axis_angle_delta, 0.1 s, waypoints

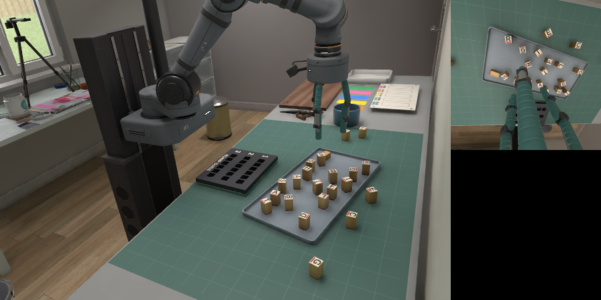R 580 47 161, 0 0 -100, 75 -66 0, 72. Base. Camera 791 -808 546, -48 76 -44, 87 48 -11

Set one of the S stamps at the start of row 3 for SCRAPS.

position: 0.2 0.0 0.1; rotation: -0.01 -0.31 0.95 0.9; gripper: 3.5
base: 0.0 0.0 0.0
